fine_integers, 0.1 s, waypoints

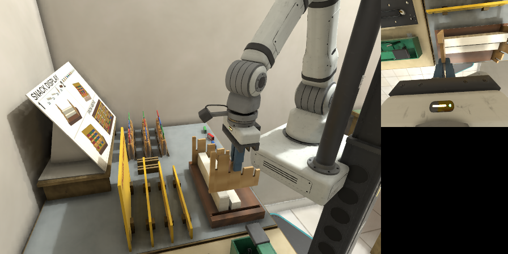R 27 439 181, 0 0 -100, 91 -42 0, 5. Base. Camera -288 836 537, 70 -55 -45, -62 -79 0
2650,43880,18053,-26481,-16884,-68,499,0,0,0

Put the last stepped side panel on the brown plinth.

1186,43536,17188,-26425,-16924,46,0,73,1,3
